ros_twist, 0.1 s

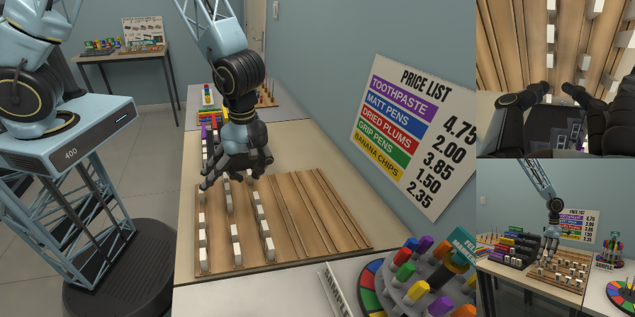R 628 61 100, 5 3 -100, -91 -41 -5, 22, tips 0 -24 176, 30 122 159, 0 22 178, -30 118 163. Base. Camera 748 -404 525, -23 76 -61, 96 27 -3

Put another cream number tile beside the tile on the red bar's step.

twist: {linear: {x: 0.095, y: -0.076, z: -0.035}, angular: {x: 0.00, y: 0.00, z: 0.00}}
gripper: {position: 0.022}
thumb: {thumb_x: 0.000, thumb_y: 0.000, thumb_z: 0.000}
index: {index_x: 0.000, index_y: 0.000, index_z: 0.000}
middle: {middle_x: 0.000, middle_y: 0.000, middle_z: 0.000}
ring: {ring_x: 0.000, ring_y: 0.000, ring_z: 0.000}
cmd_vel: {linear: {x: 0.000, y: 0.000}, angular: {z: 0.00}}
